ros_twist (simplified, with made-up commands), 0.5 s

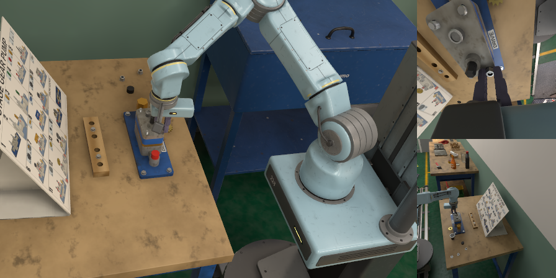R 493 -170 102, 0 0 -100, -99 14 0, 12. Camera 821 788 1071, -32 -65 -69, -94 28 17

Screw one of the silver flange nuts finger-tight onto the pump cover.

twist: {linear: {x: 0.003, y: 0.000, z: 0.020}, angular: {x: 0.00, y: 0.00, z: 0.03}}
gripper: {position: 0.027}
